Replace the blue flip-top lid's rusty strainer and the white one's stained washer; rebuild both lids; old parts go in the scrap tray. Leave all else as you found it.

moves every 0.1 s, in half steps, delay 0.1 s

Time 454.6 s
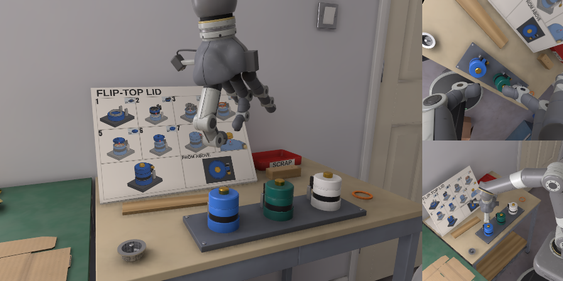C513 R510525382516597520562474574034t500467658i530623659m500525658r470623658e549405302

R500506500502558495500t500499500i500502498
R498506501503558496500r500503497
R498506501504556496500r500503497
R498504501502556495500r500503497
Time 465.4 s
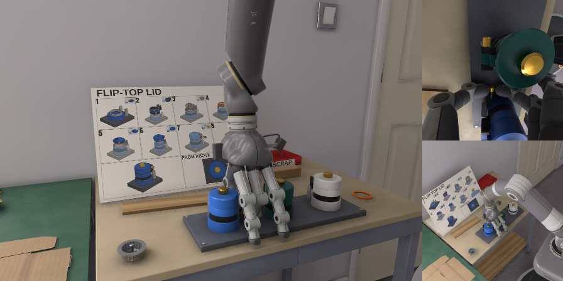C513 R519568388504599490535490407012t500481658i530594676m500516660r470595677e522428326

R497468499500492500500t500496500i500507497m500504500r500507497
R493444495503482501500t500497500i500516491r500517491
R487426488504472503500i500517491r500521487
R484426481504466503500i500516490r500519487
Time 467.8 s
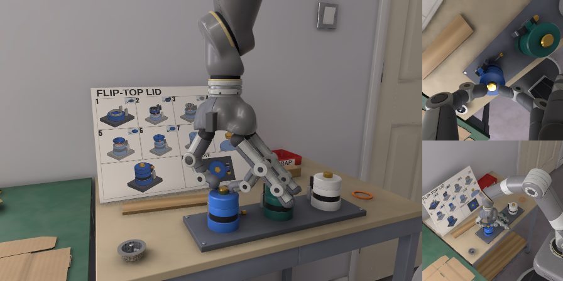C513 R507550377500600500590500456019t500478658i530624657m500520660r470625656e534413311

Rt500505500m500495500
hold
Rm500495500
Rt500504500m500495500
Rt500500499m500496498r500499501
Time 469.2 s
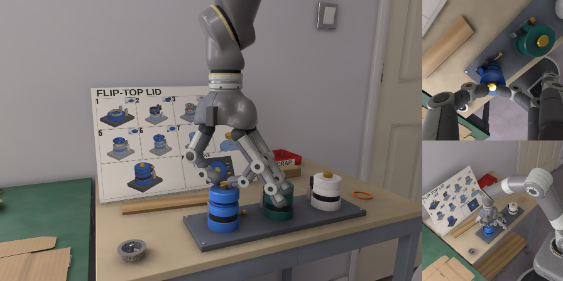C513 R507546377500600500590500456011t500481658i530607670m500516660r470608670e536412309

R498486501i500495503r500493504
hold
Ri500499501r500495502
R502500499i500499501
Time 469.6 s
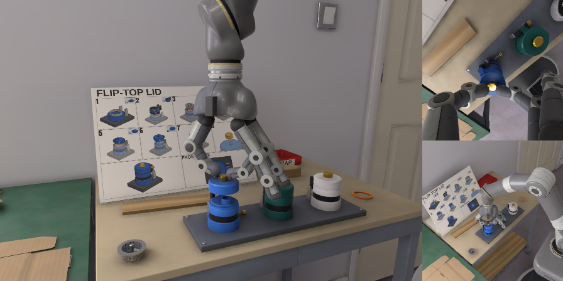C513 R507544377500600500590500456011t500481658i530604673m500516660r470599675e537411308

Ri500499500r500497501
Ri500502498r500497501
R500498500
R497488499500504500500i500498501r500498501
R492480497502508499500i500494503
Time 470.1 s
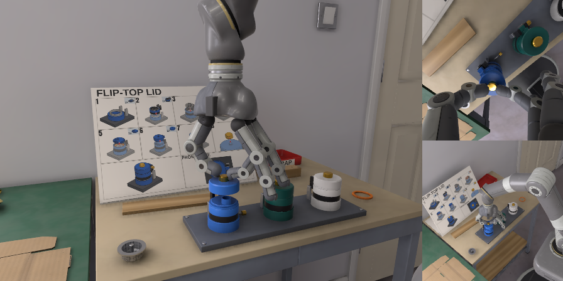C513 R507544377500600500590500456011t500481658i530606671m500516660r470595676e538411307

R478480491503514501500
R461486484504522500500e498496483
R445506479504528500500i500496502
R436528474504532500500
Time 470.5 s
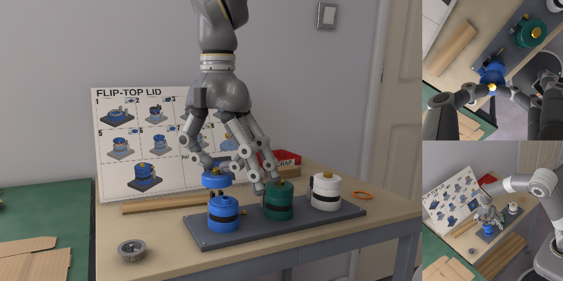C513 R501540375500600502583502444011t500481658i530600674m500516660r470595676e536410304

R433548473506532499500
R433560473507530501500
R444568477505528502500i500498501e428540487
R455572482504524500500e419548478
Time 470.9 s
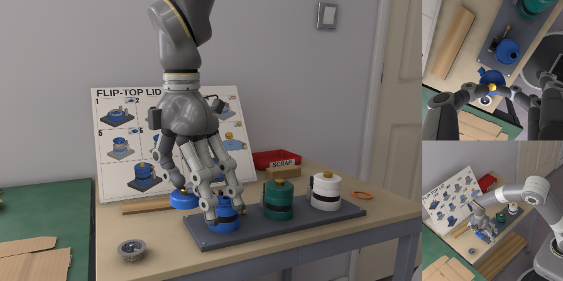C513 R486551369501600506567504426011t500481658i530597676m500516660r470595676e522417301

R470562488504518500500e430544477
R486546494503512501500e451534482
R497528499e472522489
R500516500t500507496m500489494e486512494
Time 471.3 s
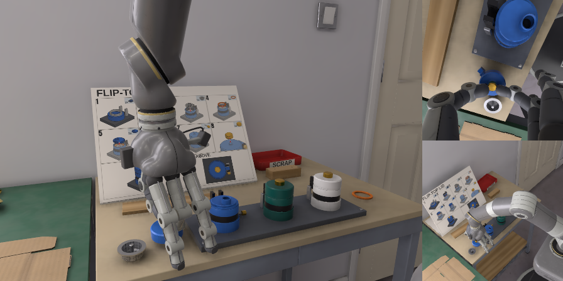C513 R481564367502600508557505418011t500481658i530596676m500516660r470595676e510426298

R500506500t500502499m500496498e490506494
R502504499t500499500m500501500e492504493
Rt500498500m500502500
Rt500496500m500504500
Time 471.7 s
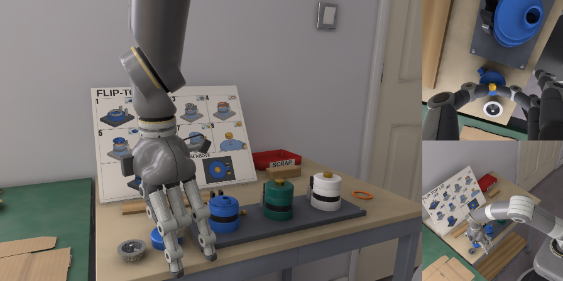C513 R481565367502600508557506418012t500481658i530596676m500516660r470595676e508427297

Ri500505497m500504500r500505497
Rt500498500i500516491r500516491
R500498500i500522486r500520488
R501488502500498500500i500518488r500519488
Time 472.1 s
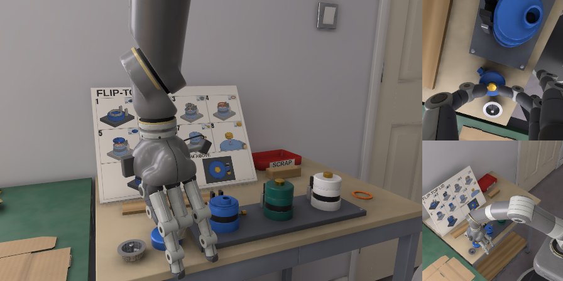C513 R481565367502600508557506418019t500478658i530605671m500520661r470604671e508427297

R506472504500494500500t500501500i500514490m500499500r500515489
R523452506498484501500i500509493r500509493
R540438509496476500500r500506495
R557436516494472501500
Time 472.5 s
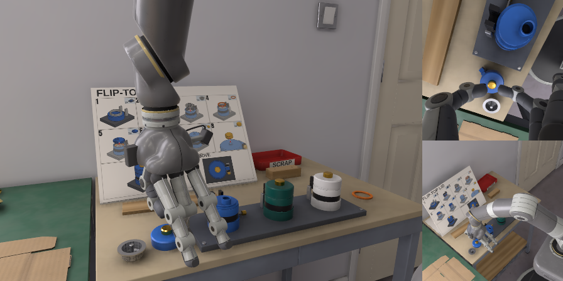C513 R484557368501600508564505424018t500478658i530623659m500519660r470622659e516420296

R566442520494468501500i500501499r500502498
R571456520495466498500i500501499
R572470520495466498500r500501499
R563490518495468498500
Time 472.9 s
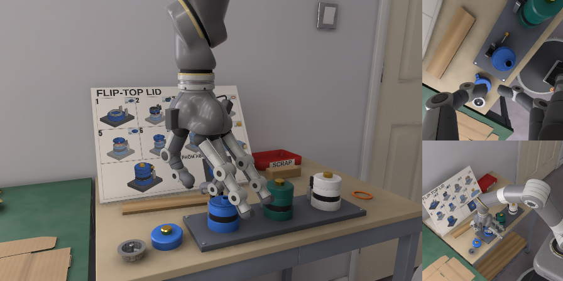C513 R498546372499600504581503442017t500478658i530624657m500519660r470624657e530412300

R552508514495472498500
R531520509495480498500
R513524504497490499500
R505516502499496498500
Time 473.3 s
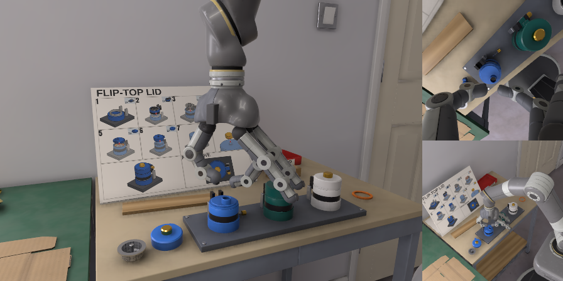C513 R508548374499600500591500458017t500478658i530624657m500519660r470624657e531413305

hold
R500500500
hold
R500502500
R498514501
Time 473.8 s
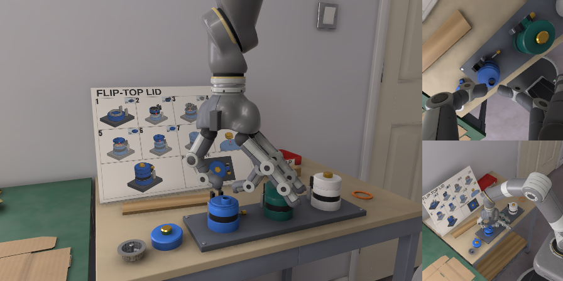C513 R508549374500600500591500459017t500478658i530624657m500519660r470624657e531413306

R498524501
R498522501
R500512500
hold
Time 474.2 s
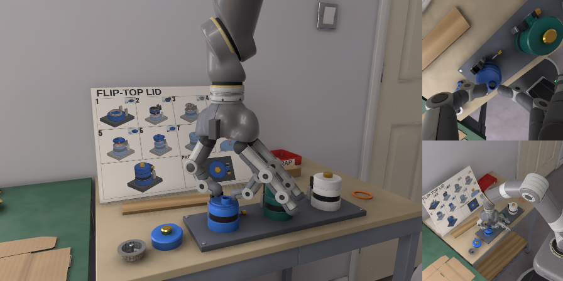C513 R508554375500600500591500459017t500478658i530624657m500519660r470624657e529415308

hold
Rt500504500m500495500
Rt500505500
Rm500494500
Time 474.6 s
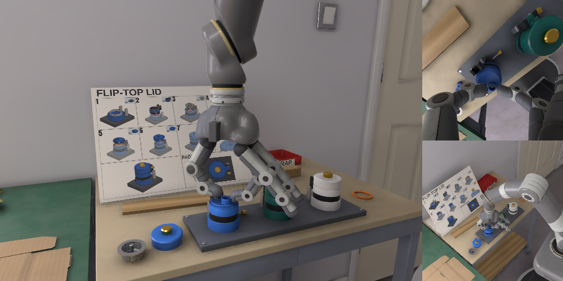C513 R508554375500600500591500459012t500481658i530624657m500516661r470624657e529415308

Rt500504500m500494500
Rt500499500m500498499
R500502500t500506495i500497503m500487492r500498502
Rt500514490i500493506m500477483r500495504
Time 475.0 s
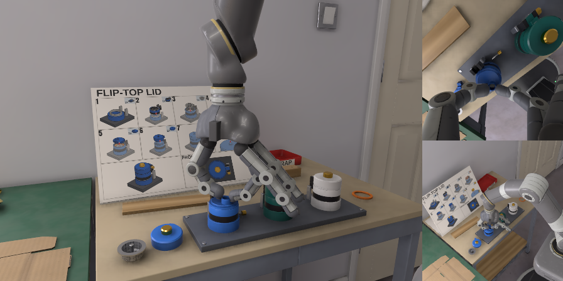C513 R508554374500600500591500459010t500482658i530624657m500515661r470624657e529415308

Rt500519487i500493506m500469477r500493506
Ri500492506r500492506
R500498500t500520487i500492506m500468477r500492506
Ri500492506r500492506
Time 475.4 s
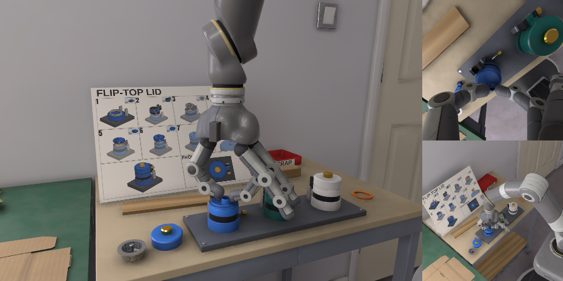C513 R508554374500600500591500459009t500482658i530615665m500515661r470615664e529415308

R500496500i500492505r500492505
R500494500i500492505r500492505
R500492500i500492505m500468476r500492505
R500492500i500492504r500492504
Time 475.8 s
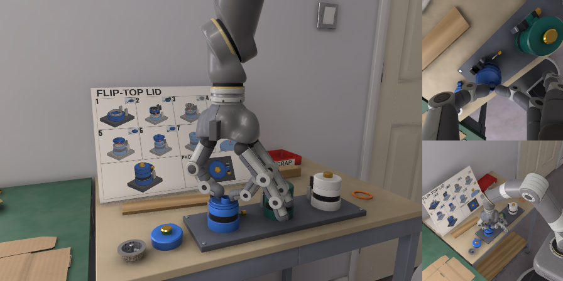C513 R508553374500600500591500459009t500482659i530605671m500515661r470606670e529415307

R500496500r500492504
R500496500i500496502r500493504
R500496500i500495502
R500494500r500496503
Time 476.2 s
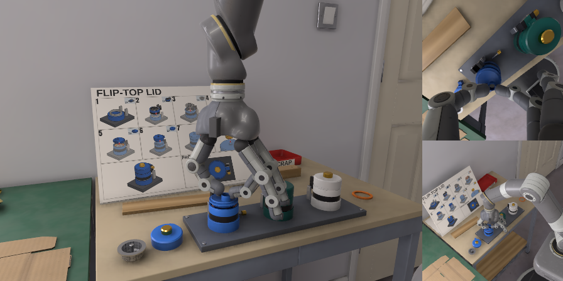C513 R508552374500600500591500459009t500482659i530598675m500515661r470598675e530414307

R500490500
R500484500
R500478500
R500476500
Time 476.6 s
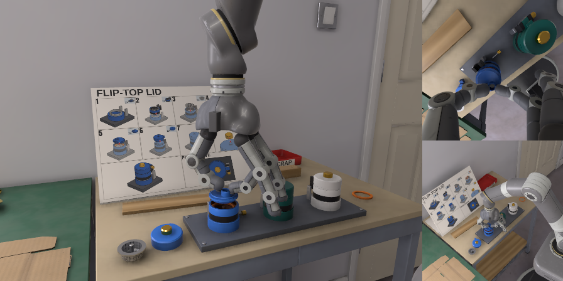C513 R508548374500600500591500459009t500482659i530595676m500515661r470595677e531413305

R500484500
hold
hold
R502490508500496500500t500519487m500470477
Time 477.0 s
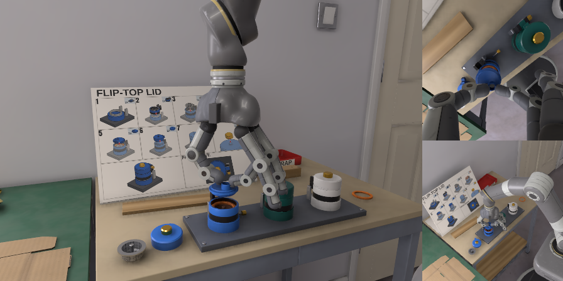C513 R508546374500600500591500459009t500482659i530595676m500515661r470595677e532412304

R504480521500490500500t500518488m500472479
R510478546500482500500t500516489m500473481
R518480572500476500500t500515490m500475482
R522486588500474500500m500476483
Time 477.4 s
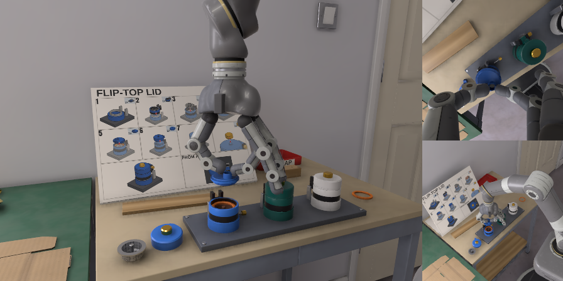C513 R510542384500600500596500471009t500482659i530595676m500514661r470595677e533413309

R522496592500474500500t500514491m500476484
R520510593500476500500m500477484
R520524593501476502500
R521538586501476502500m500477485
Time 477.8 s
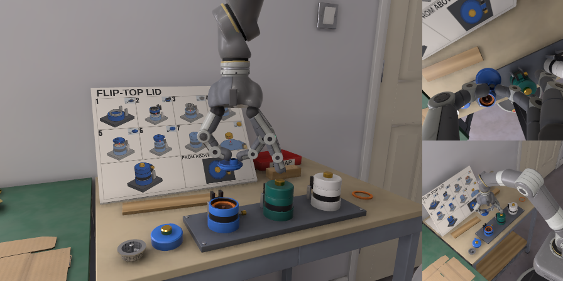C513 R515544405500600499599500490009t500482659i530595676m500514661r470595677e531421324

R520552575501478502500
R514568558503482501500
R508578543503484501500
R505570522503490501500
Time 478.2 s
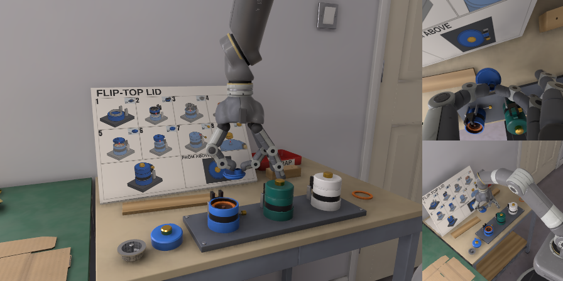C513 R518558418500600499600500505009t500482659i530595676m500514661r470595677e530433338

R502552508503494501500
R500530500
R499516498t500510494m500483490
R497508499t500504498m500494497
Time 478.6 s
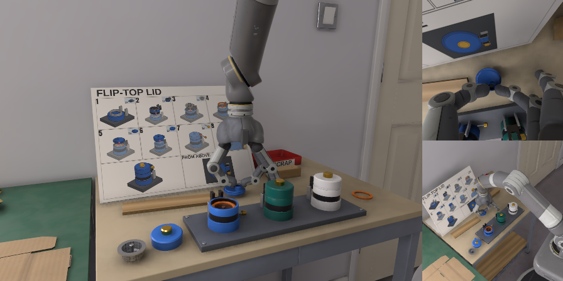C513 R519566419500600500600500508009t500482659i530595676m500514661r470595677e529437342

R499504498t500499500m500501500
Rt500498500m500502500
Rt500496500m500504500
Rt500496500i500507497m500506500r500507496
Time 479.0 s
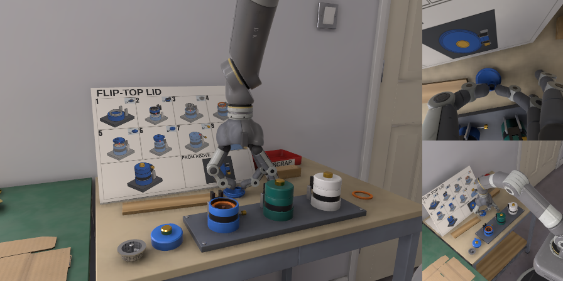C513 R518567419500600500600500508012t500480659i530595676m500516661r470595677e529437342

Ri500518490m500504499r500517491
Rt500499499i500520488m500502499r500518489
R500498500t500500499i500518488m500500499r500516490
R500490500i500513490
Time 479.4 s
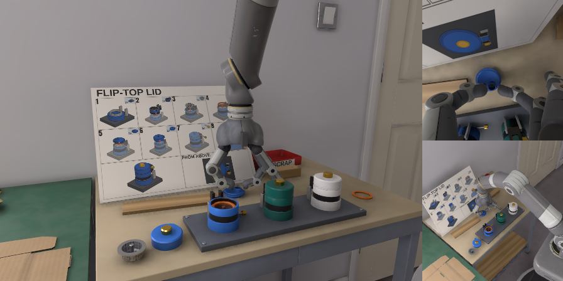C513 R518566419500600500600500508018t500478658i530615665m500520660r470612668e529437342

R500478500t500497500i500509493m500504500r500508493
R499458498500502500500t500488500m500512500r500506495
R499442494500504500500t500483505i500503498m500520508
R494432479500508500500t500482511i500501499m500519512r500505496
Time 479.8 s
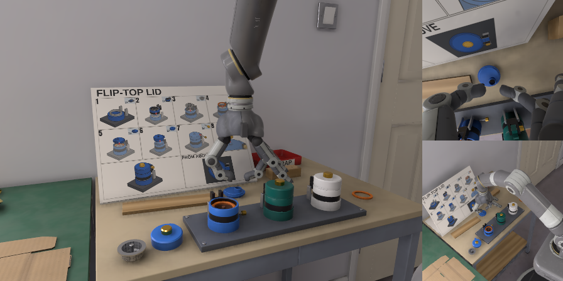C513 R518558419500600501600500506037t500470659i530624657m500530662r470616665e530432338

R491434460497514499500t500486511r500505496
R484442441497518499500r500505496
R482454428500518500500i500504497r500505496
R478466421500518500500t500498502r500505495
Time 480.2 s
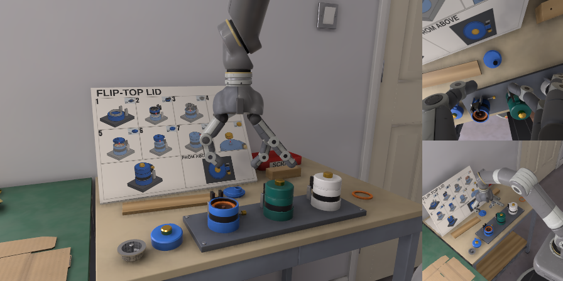C513 R515545407500600501600500494064t500456670i530622660m500543672r470621661e531422325

R477476418499520498500t500499500i500503497
R478488417497520499500t500500499r500504496
R478498417497520499500r500503497
R480514420499520498500t500501499r500503497
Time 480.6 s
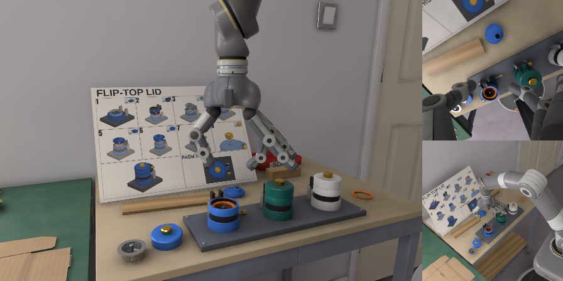C513 R510542389500600500598500479065t500455670i530625657m500543672r470620661e532415311

R481530431500520500500
R486544454498516501500r500503497
R493552477497510499500r500503497
R498544492r500503497
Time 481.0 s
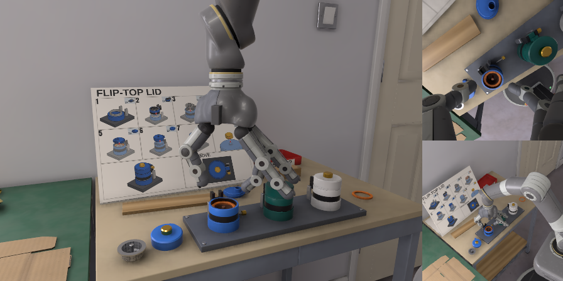C513 R507551378500600500594500467064t500455670i530625657m500543672r470618663e529415308

R501528497r500503497
R502512499
hold
hold
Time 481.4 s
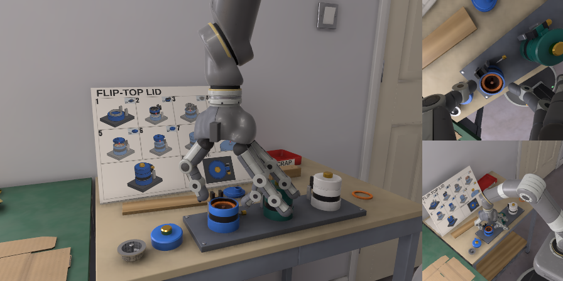C513 R507555377500600500594500467064t500455670i530625657m500543672r470616665e527417309

hold
R500506500
R500516500
R500522500e497506513
R500522500
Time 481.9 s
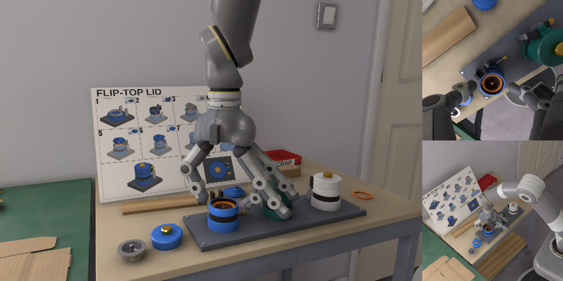C513 R507557377500600500594500467064t500455670i530625657m500543672r470616665e526418311

R501518502
R500512500
hold
R500500500
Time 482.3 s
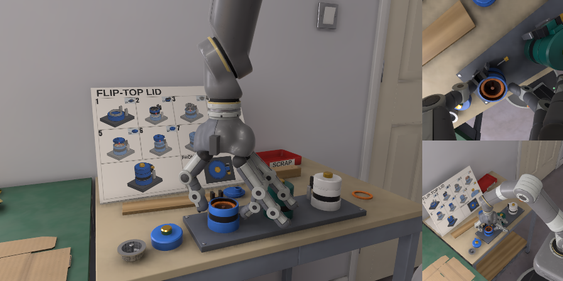C513 R507560377500600500594500467064t500455670i530625657m500543672r470616665e525419313

Rt500502498m500496494r500509492
Rt500505492m500495493
Rt500505492m500496492
Rm500496493
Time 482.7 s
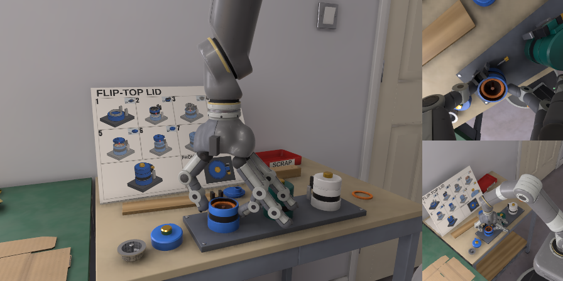C513 R507560377500600500594500467055t500460664i530625657m500538666r470620661e525419313

Rt500504499i500499501m500494499r500505496
Rt500511502i500494505m500480496r500501499
Rt500521498i500493506m500467489r500497502
Rt500525495i500492506m500464485r500492506
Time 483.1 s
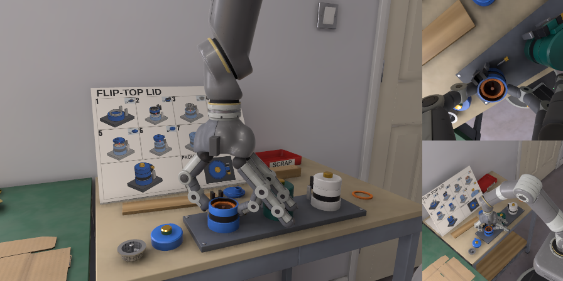C513 R507560377500600500594500467051t500461665i530621660m500535665r470620661e525419313

Rt500525492i500492506m500464481r500492506
R500496500t500525488i500492506m500464480r500492506
R500490500t500524488i500492505r500492505
R500482500i500492505r500492505
